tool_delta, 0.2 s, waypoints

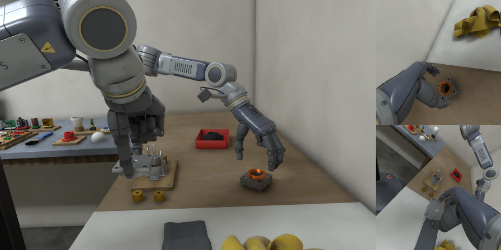R -100 157 379, 0 100 0, 3 0 100, 34, tips 15 13 124, 16 79 126, 6 45 63, -10 43 56, -22 42 51. L 153 253 563, 0 100 0, -70 0 72, 76, tips 15 -2 125, 23 -93 125, 6 -93 126, -10 -41 66, -21 -39 59. Base. Camera 326, -2 26 97, 100 6 0

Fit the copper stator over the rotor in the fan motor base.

R500500500500500500485t502530494i502470493m500500500r500500500l501499500 L499500500t500500500i500500500m500500500r500500500l500500500 B500500500
